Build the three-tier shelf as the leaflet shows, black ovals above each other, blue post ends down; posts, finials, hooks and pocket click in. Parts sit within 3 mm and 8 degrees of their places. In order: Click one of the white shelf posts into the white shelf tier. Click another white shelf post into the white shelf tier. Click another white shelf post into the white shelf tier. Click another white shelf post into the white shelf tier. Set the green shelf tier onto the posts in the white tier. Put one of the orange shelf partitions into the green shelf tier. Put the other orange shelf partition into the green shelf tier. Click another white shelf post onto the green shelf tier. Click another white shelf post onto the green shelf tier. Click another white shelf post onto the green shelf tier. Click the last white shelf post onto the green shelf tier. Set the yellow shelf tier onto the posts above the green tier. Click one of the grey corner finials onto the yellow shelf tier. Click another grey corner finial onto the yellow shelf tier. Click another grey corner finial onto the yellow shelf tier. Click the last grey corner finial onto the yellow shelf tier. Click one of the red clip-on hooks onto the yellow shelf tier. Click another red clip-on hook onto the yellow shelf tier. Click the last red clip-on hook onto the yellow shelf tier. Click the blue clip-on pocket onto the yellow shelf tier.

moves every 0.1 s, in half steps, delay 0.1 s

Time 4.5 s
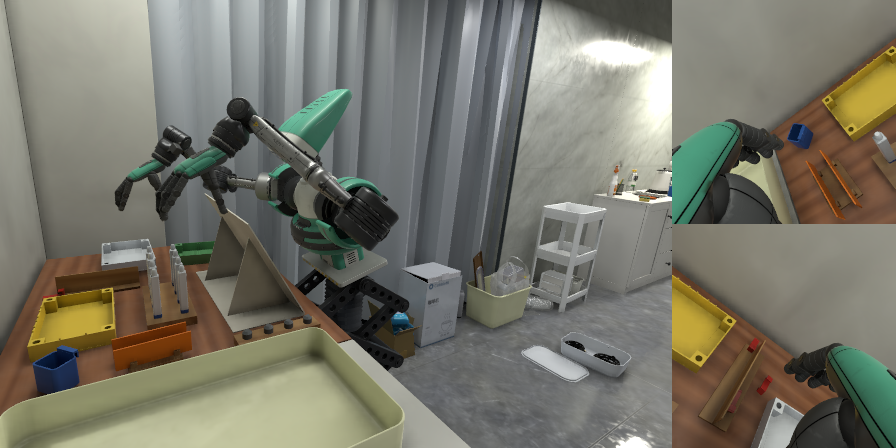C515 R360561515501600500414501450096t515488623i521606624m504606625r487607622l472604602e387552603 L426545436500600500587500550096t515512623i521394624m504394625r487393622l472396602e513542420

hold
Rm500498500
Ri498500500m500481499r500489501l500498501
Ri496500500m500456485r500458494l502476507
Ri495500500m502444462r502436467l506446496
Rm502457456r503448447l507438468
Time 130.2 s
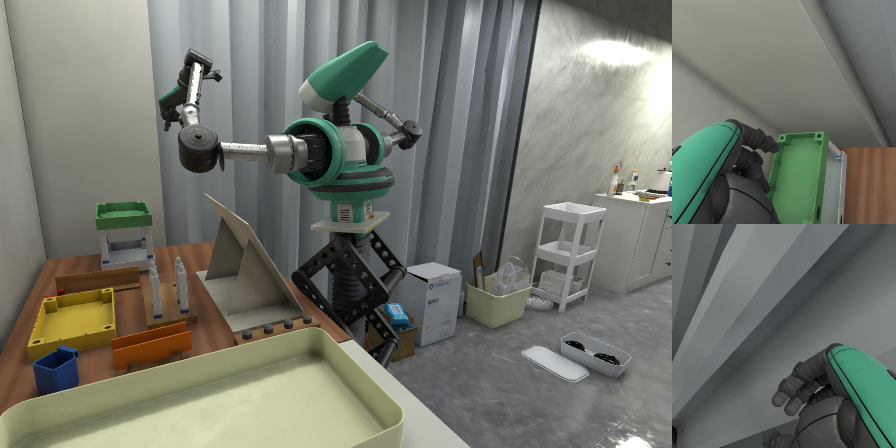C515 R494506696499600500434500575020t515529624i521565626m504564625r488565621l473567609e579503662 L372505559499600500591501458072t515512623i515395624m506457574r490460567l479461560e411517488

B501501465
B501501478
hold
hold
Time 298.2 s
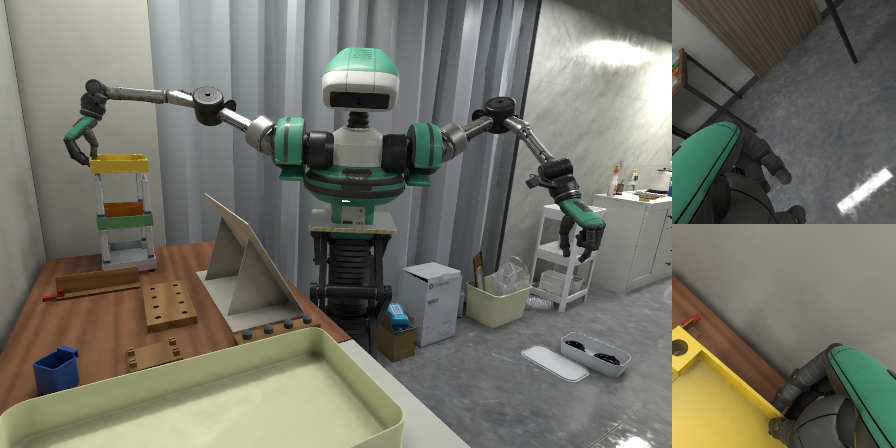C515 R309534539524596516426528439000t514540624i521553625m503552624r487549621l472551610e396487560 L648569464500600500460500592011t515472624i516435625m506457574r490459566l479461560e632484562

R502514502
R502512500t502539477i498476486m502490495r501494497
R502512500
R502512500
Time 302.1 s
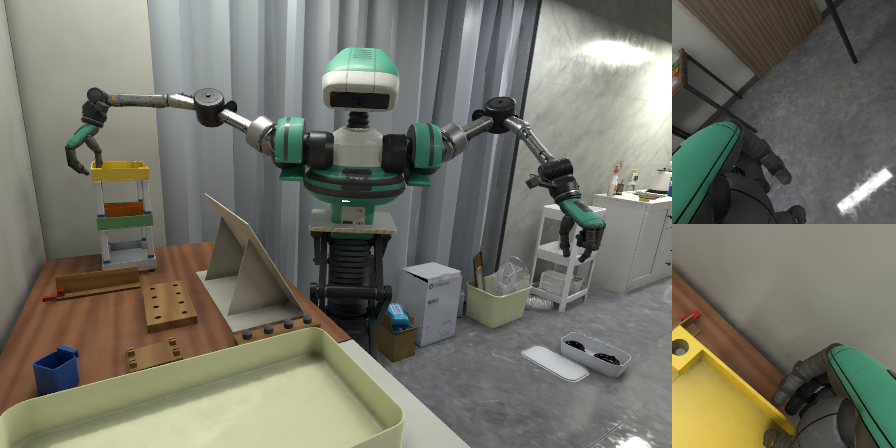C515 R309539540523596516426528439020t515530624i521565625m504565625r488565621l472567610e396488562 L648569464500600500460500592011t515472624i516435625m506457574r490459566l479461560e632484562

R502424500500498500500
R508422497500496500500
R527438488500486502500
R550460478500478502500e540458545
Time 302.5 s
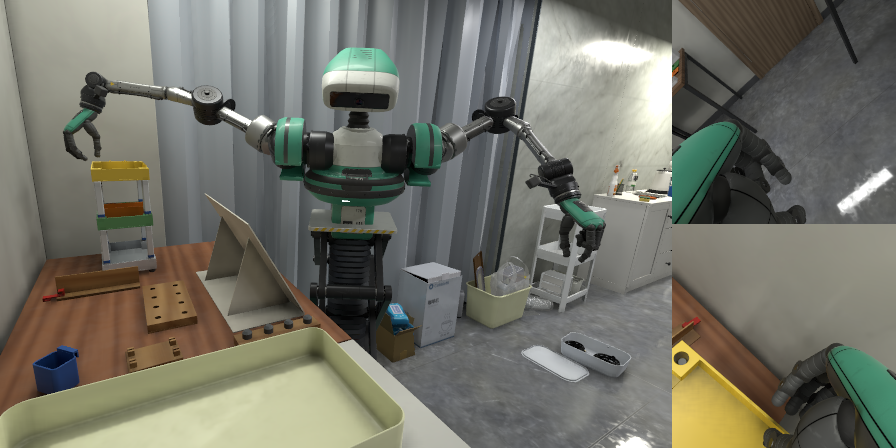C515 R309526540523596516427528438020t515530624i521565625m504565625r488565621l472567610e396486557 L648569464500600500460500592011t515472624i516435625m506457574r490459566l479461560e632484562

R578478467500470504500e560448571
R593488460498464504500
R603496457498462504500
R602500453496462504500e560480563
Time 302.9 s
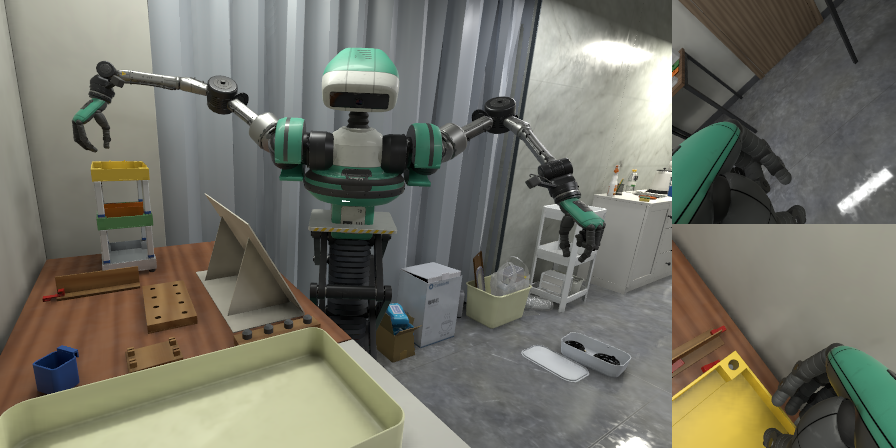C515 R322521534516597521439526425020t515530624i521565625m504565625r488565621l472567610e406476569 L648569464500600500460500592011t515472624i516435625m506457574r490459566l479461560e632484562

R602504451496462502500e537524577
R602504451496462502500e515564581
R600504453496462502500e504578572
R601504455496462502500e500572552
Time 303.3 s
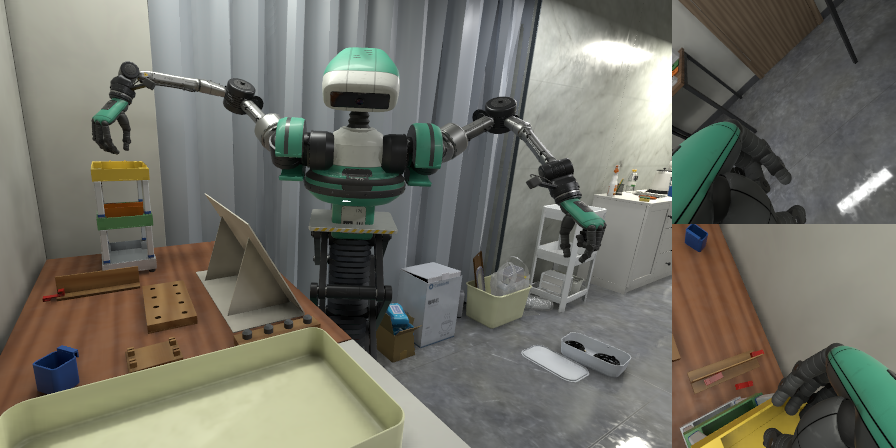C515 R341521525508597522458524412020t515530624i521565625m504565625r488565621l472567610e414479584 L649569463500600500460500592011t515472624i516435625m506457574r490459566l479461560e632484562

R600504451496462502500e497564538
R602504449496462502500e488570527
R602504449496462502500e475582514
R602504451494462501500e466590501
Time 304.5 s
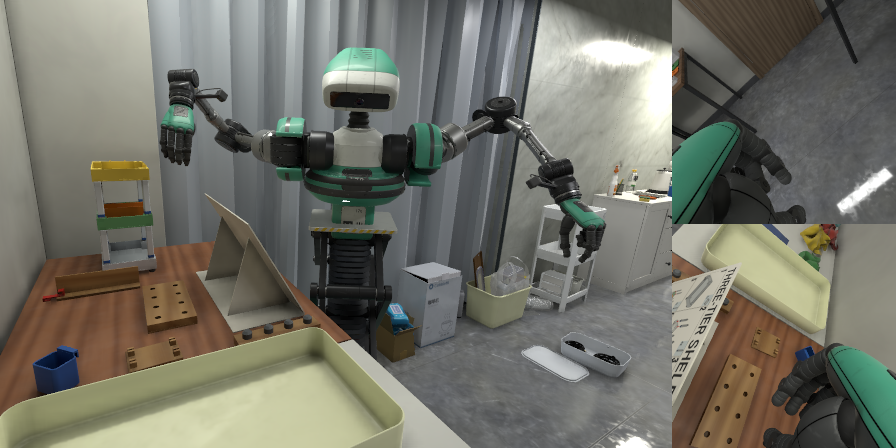C515 R399525499486598512531515406020t515530624i521565625m504565625r488565621l472567610e405511589 L648569464500600500460500592011t515472624i516435625m506457574r490459566l479461560e632484562

hold
hold
hold
Rt500498501i500502501
Rt500490502i500512503m500507502r500495498l501499499
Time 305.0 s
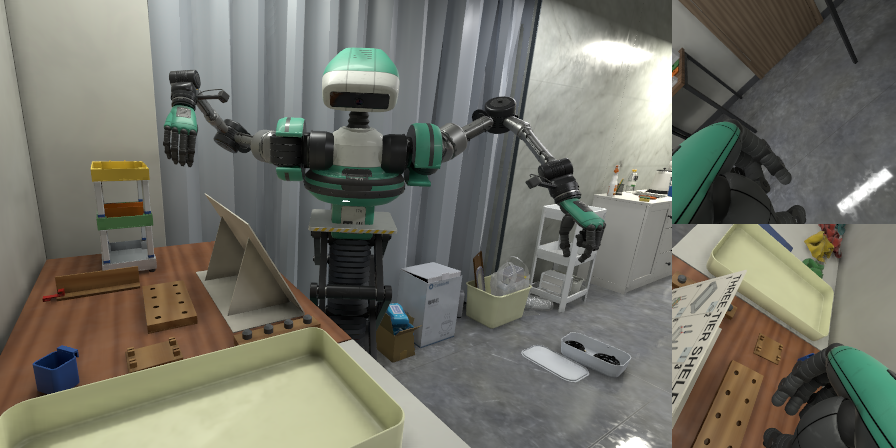C515 R401525498487599511533515407020t515530624i521565625m504565625r488565621l472567610e405511588 L648569464500600500460500592011t515472624i516435625m506457574r490459566l479461560e632484562

Rt500476502i501526502m501520503r501482485l504487494
Rt500465500i502532500m502532502r502476466l506475480
Rt500468497i502529497m502534499r503481451l506473462
Rr501493462l502485459
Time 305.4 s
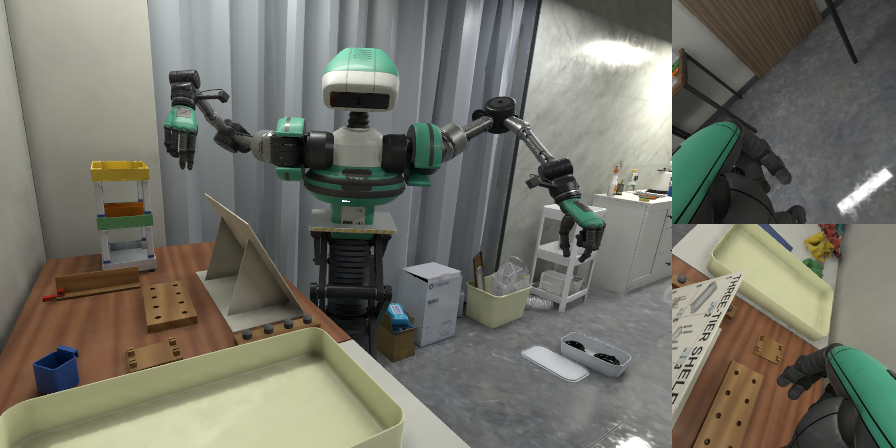C515 R401525498487599511533515407075t515502626i523594627m505589628r489543597l478548597e405511588 L648569464500600500460500592011t515472624i516435625m506457574r490459566l479461560e632484562

Rl502497471
Rm501504499l501501490
Rr500500498l500501497
Rr500500498l500500498 B500503500
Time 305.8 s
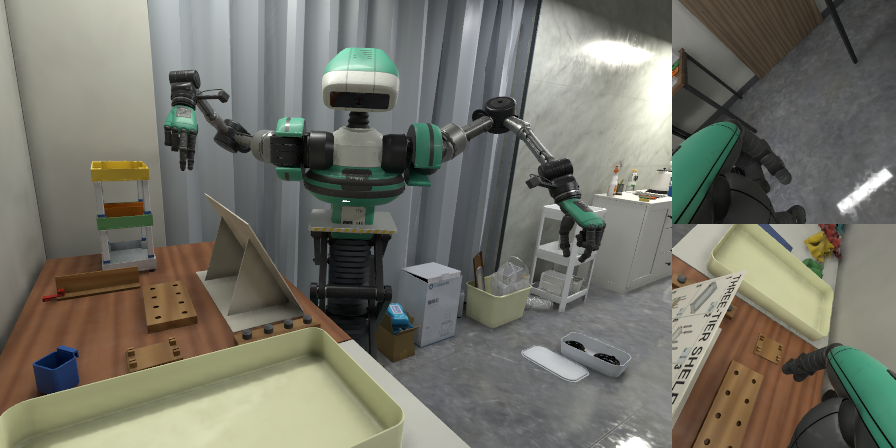C515 R401525498487599511533515407096t515488623i523604625m506606626r490540568l479538562e405511588 L648569464500600500460500592011t515472624i516435625m506457574r490459566l479461560e632484562

Rl500500498 B499512501
Rl500500499 B498523503
B497528504
B498524504
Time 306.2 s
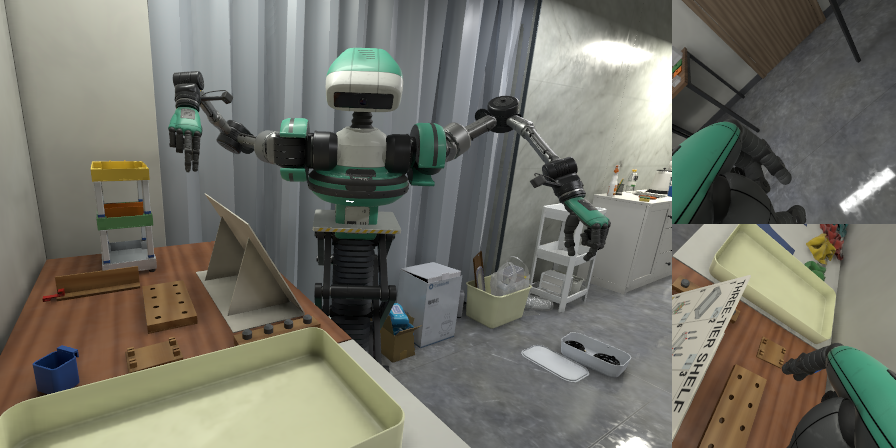C515 R406526498488599511533514407096t515488623i523604625m507606626r490540566l478539560e409511588 L654569465500600500460500591011t515472624i516435625m506457574r490459566l479461560e636484562

B499513502
R490504499l501500500
hold
hold
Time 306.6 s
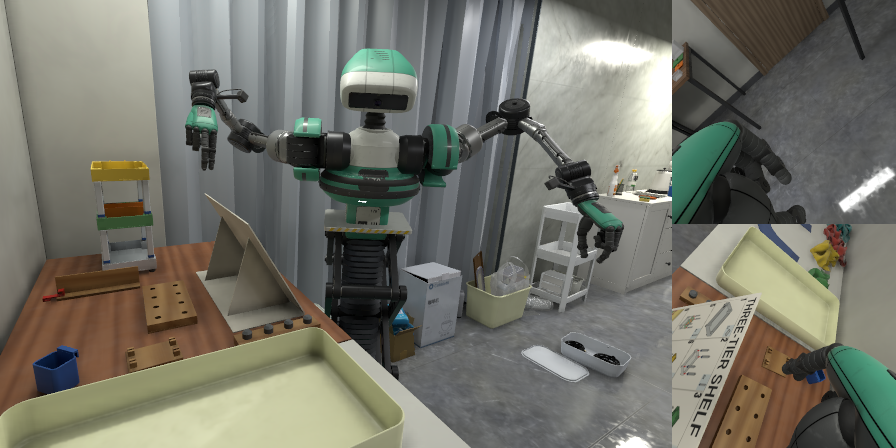C515 R413525498487599511534515407096t515488623i523604625m507607626r490540566l479539560e415511588 L661570466499600500459500591011t515472624i516435625m506457574r490459566l479461560e642484564

hold
hold
hold
hold
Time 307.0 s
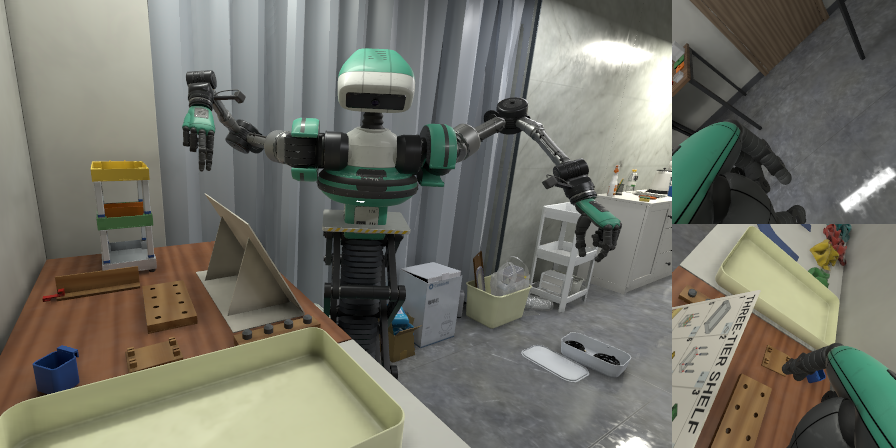C515 R413525498487599511534515407096t515488623i523604625m507607626r490540566l479539560e415511588 L660569466500600500459500591011t515472624i516435625m506457574r490459566l479461560e642484564

hold
hold
hold
R504494502e507486508 L502498500
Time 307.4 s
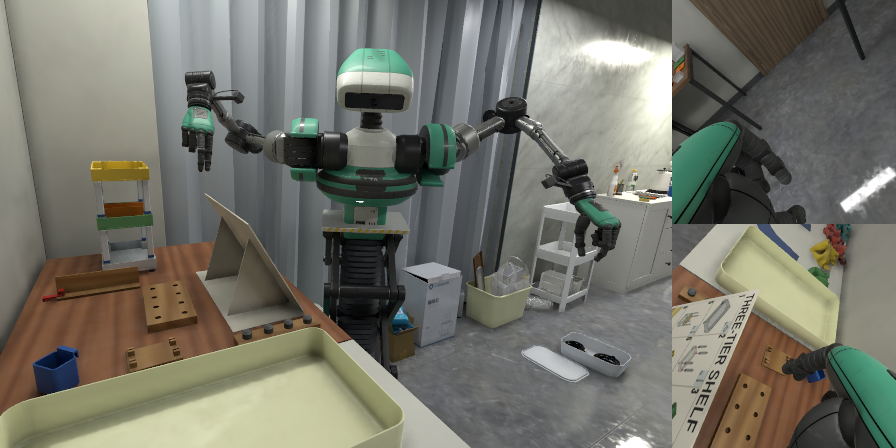C515 R411525498487599511534515407096t515488623i523604625m507607626r490540566l479539560e415511588 L660569466500600500459500591011t515472624i516435625m506457574r490459566l479461560e642484564

R502484502e517454515 L502486500e500488502
R498472502e524422522 L500470502e502474504
R498458502498500500500e524406522 L500456502e504462506
R498448502e524398520 L500446502e504456506
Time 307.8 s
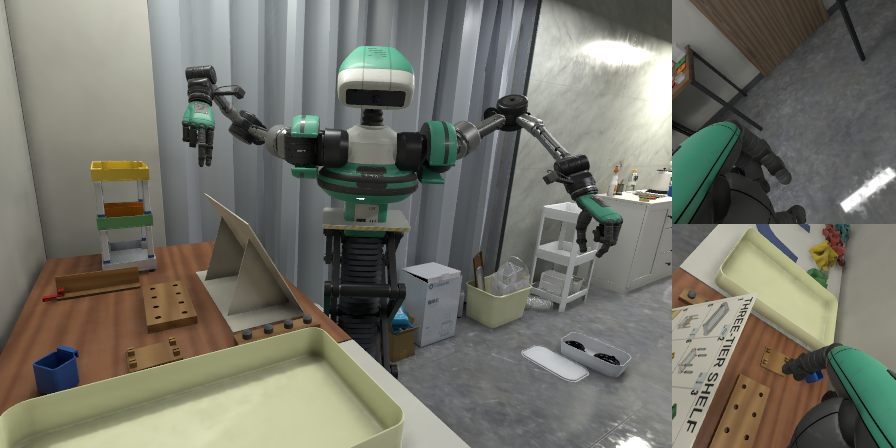C515 R412521498487599511534515407096t515488623i523604625m507607626r490540566l479539560e417503590 L660565466500600500459500591011t515472624i516435625m506457574r490459566l479461560e642482564

R500446502e521402514 L500446500e504456506
R500450500e515414509 L500452500e504458506
R500452498e513422507 L500454498e504458504
R500458498e510428505 L500458500e504460504
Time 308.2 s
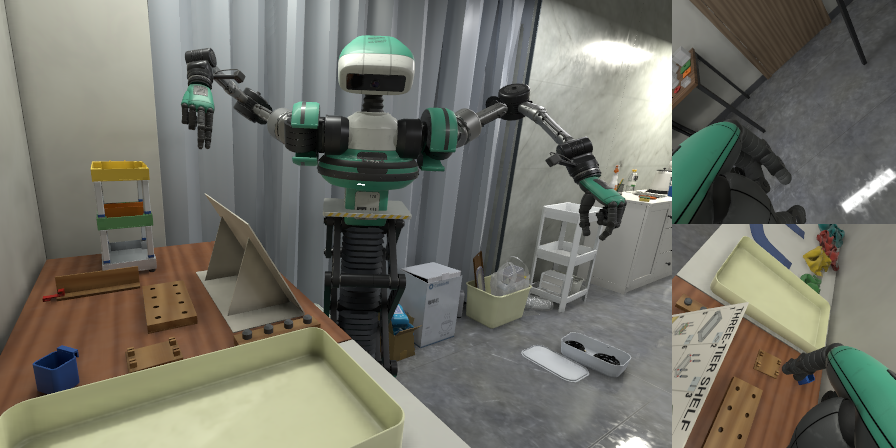C515 R412510498487599510534514407096t515488623i523604625m507607626r490540566l479539560e422483593 L660554466500600500459500591011t515472624i516435625m506457574r490459566l479461560e643473565

R498460500e510430505 L500458500e506462502
R500456500500500500500e510428503 L500458500e506460502
R500456500e512426503 L500456500e504458502
R500458498e512428503 L500458500e504458502
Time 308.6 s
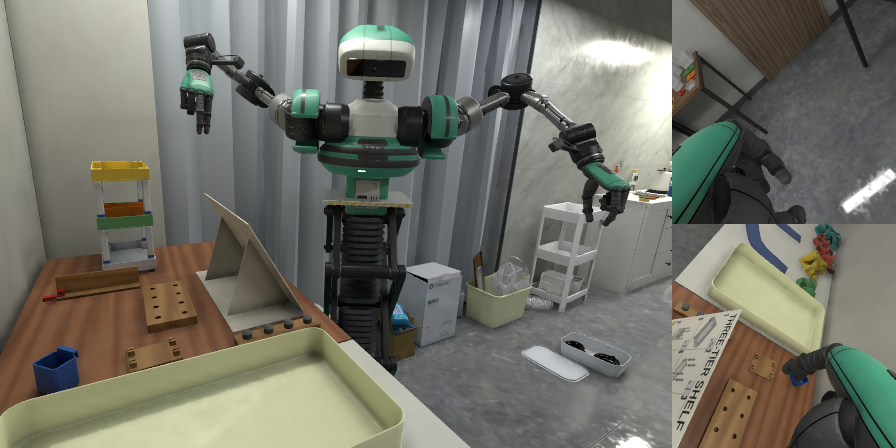C515 R412502498487599510534514407096t515488623i523604625m507607626r490540566l479539560e424469594 L660547466500600500459500591011t515472624i516435625m506457574r490459566l479461560e644465566

R500458498e510432501 L500458498e504458500
R500458498e506438502 L500458498e504458500
R500462500e502446502 L500462500e504458498
R500472500e498454502 L500472500e506462496
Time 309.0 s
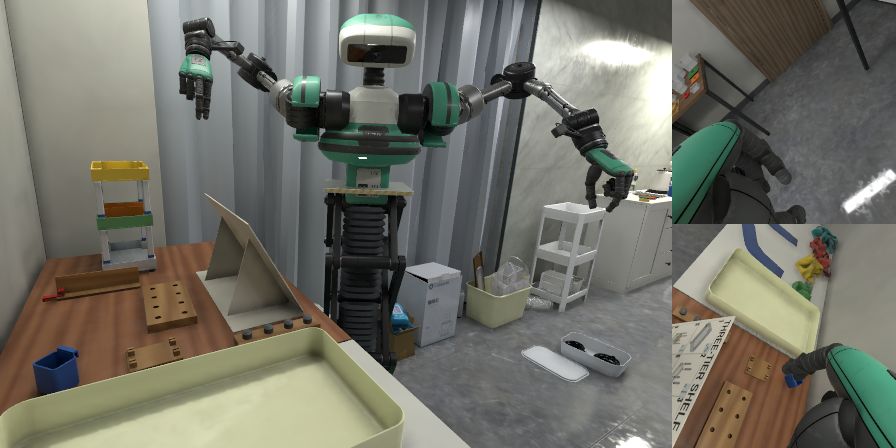C515 R412493498487599510534514407096t515488623i523604625m507607626r490540566l479539560e426455595 L660537466500600500459500591011t515472624i516435625m506457574r490459566l479461560e645456566

R500484500 L500486500e504476496
hold
hold
hold
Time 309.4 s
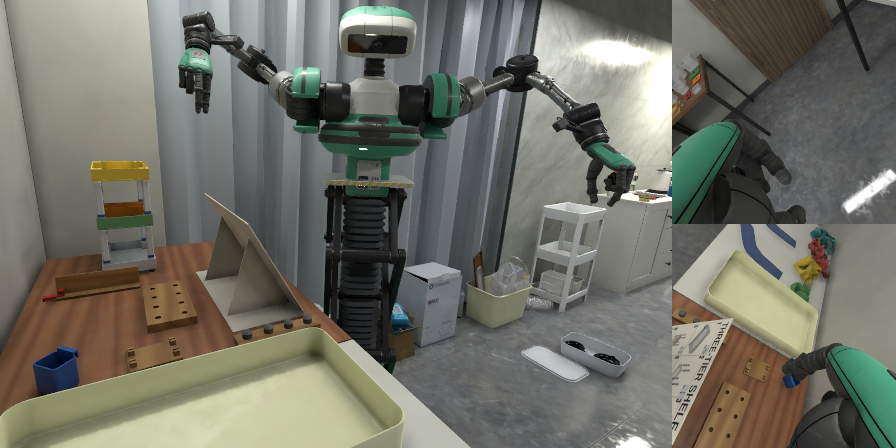C515 R412490498487599510534514407096t515488623i523604625m507607626r490540566l479539560e425448595 L660535466500600500459500591011t515472624i516435625m506457574r490459566l479461560e646451565

hold
hold
R509514481500492500500t500503501i500496501m500496500e477512486
R521532460498482500500t500509501i500491500m500490499e462516471
R531550437496472502500t500512501i500489500m500488500e448516454
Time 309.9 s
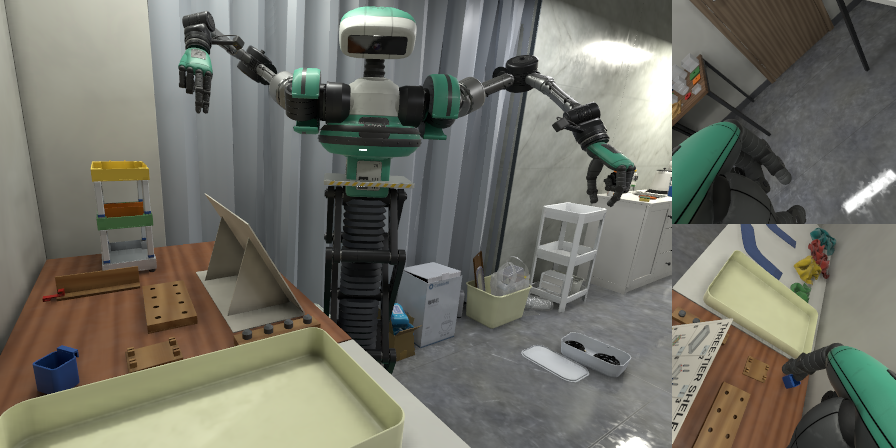C515 R412491497487599510535514407096t515488623i523603625m507606626r490540566l479539560e424450594 L660534466500600500459500591011t515472624i516435625m506457574r490459566l479461560e645451565

R535562425496466502500t500512500m500488500
R532572419496464502500t500511500i501492499m500488500
R526578420494464500500t500512500i501489500m500488500
R520580422494466500500t500514500i500488500m500488500
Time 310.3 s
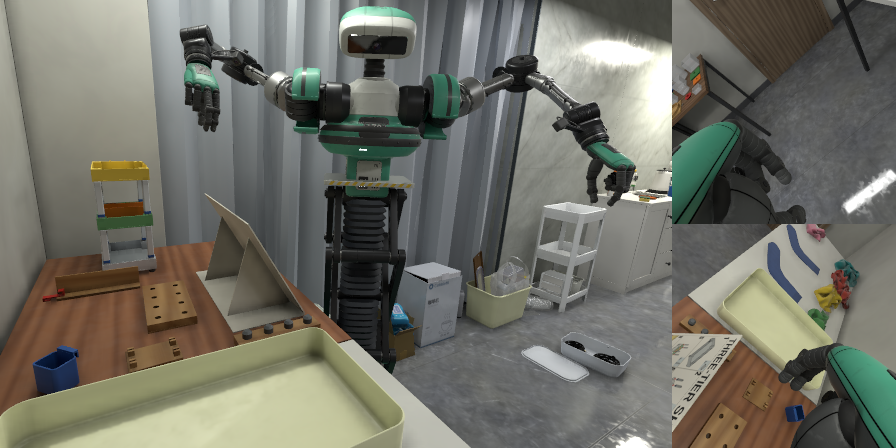C515 R419503483485599505554513417073t515503624i523591625m507591625r490540566l479539560e413452582 L660534466500600500459500591011t515472624i516435625m506457574r490459566l479461560e645451565

R516582423494466500500t500512500i500487500m500488500
R510584423494466500500t500511500i500490500m500489500
R506584423494468498500t501508499i500495500m500495499r500500499l500500499
R504584423494470498500t500498500m500499500r500501500
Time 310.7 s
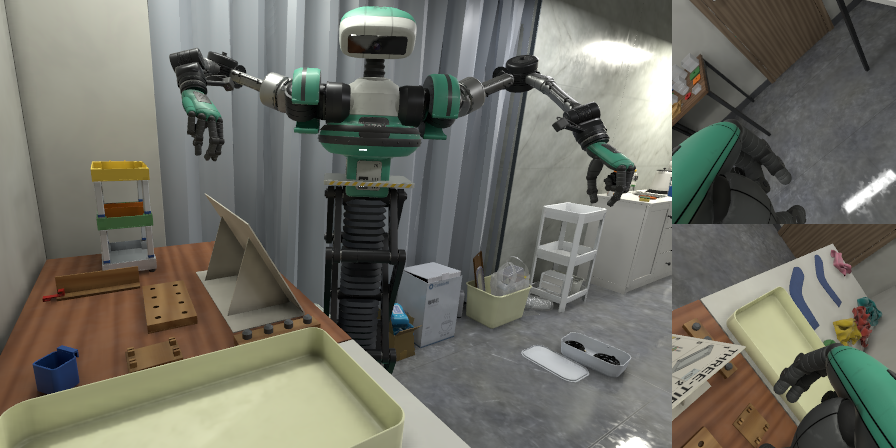C515 R423519467485599498573510432043t515518624i524575625m507576625r490540566l479539560e402460565 L660534466500600500459500591011t515472624i516435625m506457574r490459566l479461560e646451565

R502584422494470500500t500501500i500499500m500499500
R500582420494472500500t501512498i499492499m500492499r500500499
R500580418496474500500t500501500i500499500m500498500r500500501l500500501
R504572415496474500500t501508499i500496499m500496499r500500499l501500500
